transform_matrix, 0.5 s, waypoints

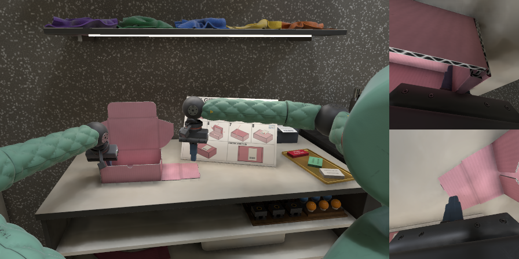R 833 -80 64, 0 1 -100, 58 81 1, 0. L 987 241 22, 47 -17 -87, 35 94 0, 9. Base. Camera -30 325 505, 86 -41 -32, -43 -90 0
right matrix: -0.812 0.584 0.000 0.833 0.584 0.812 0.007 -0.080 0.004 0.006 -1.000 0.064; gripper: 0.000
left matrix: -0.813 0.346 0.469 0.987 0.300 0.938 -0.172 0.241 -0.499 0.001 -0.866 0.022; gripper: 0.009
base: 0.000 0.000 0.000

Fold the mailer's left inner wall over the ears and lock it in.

right matrix: -0.937 0.348 0.000 0.831 0.348 0.937 0.003 -0.113 0.001 0.003 -1.000 0.017
left matrix: -0.795 0.347 0.497 0.990 0.293 0.938 -0.186 0.241 -0.530 -0.002 -0.848 0.016; gripper: 0.000
base: 0.000 0.000 -0.001
